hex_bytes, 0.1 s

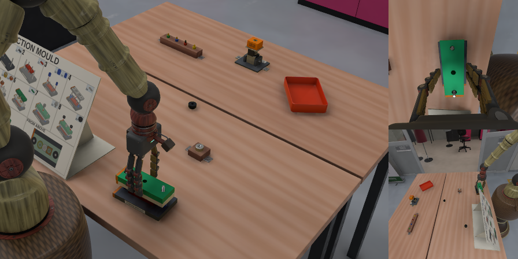R -83 1022 1103, 1 100 0, -55 1 -84, 71. Base. Camera 1100, 3 61 80, 100 -5 0

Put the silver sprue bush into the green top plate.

8067FD7CA7F6800802757800800800
